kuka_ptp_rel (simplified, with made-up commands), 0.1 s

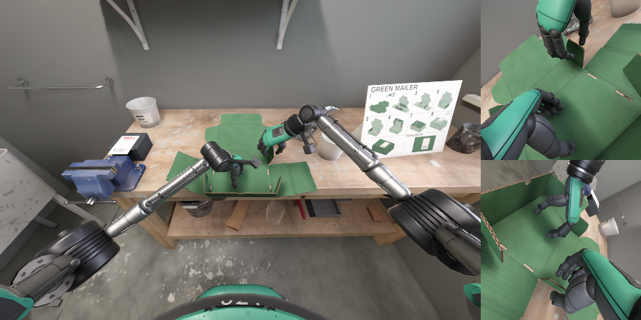R joints 51 32 -43 84 69 -73 -63, 565 -127 72, 31 -11 -94, 6 99 -10, 28, tips 15 25 124, 21 68 126, 4 70 125, -12 68 122, -27 70 109. L joints 37 23 -51 103 23 -77 43, 479 8 19, -7 -8 -99, -97 23 5, 59, tips 15 -9 125, 21 -85 125, 4 -81 124, -13 -85 122, -28 -87 109. Torso joints 325. Base. Head 0 43. Camera 100 0 504, 70 0 -71, 0 -100 0

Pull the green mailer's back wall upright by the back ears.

R: PTP_REL {A1 -0.31, A2 0.08, A3 -0.05, A4 0.15, A5 -0.17, A6 0.36, A7 0.04}
R: GRIP(24.6)
L: GRIP(68.1)
